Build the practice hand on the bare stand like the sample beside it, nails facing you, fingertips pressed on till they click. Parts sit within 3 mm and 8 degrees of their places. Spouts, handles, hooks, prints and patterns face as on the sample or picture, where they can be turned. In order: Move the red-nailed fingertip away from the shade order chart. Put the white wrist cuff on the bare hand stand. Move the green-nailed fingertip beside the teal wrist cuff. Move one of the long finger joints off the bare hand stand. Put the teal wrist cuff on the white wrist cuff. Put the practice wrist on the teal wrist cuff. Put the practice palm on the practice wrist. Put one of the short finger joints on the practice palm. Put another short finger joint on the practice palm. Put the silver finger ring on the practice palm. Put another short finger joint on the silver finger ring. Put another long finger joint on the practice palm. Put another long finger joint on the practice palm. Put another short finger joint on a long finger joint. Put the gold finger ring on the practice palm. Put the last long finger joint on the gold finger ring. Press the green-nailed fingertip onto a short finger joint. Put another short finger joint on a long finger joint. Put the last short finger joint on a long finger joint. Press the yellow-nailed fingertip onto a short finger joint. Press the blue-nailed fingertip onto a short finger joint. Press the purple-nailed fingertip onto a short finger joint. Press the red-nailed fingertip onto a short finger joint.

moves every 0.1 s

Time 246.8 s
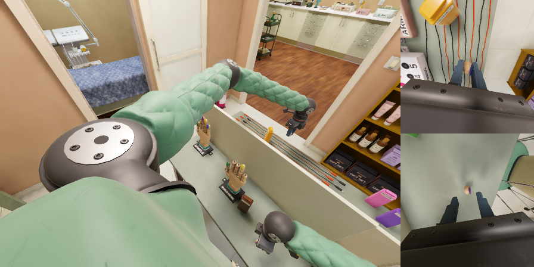C547 R562698285500600500447500416040e653619202 L637678420501600500592499539018e522572400 E553546

L487444487500529501500e486476510
L485445486500529501500e486476509
L481448482500529501500e485476508
L479449479499529501500e482477508
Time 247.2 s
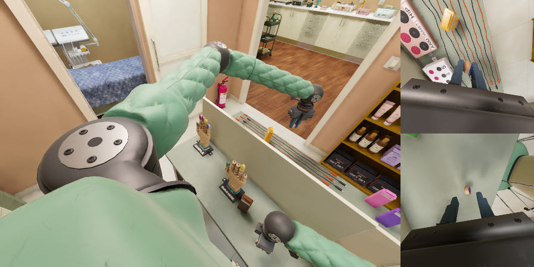C547 R562698285500600500447500416040e653619202 L631658414500600501600500502018e510559406 E553546

L475452476499529501500e480480507
L472458473500529501500e477485508
Re502497500 L470457471500529500500e476481507
L466467468500529501500e474487506
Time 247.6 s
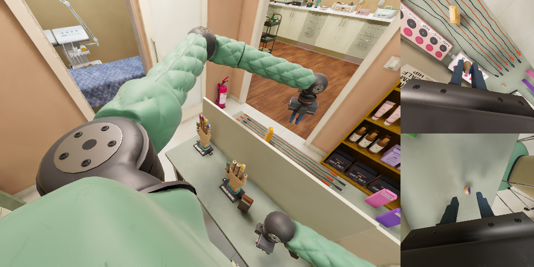C547 R563698285500600500447500416040e654619202 L618637402501600501589500454018e497548411 E553546

L464467466499529501500e475487505
L462473464499529501500e476489504
L461477462500529501500
L461481462500529501500
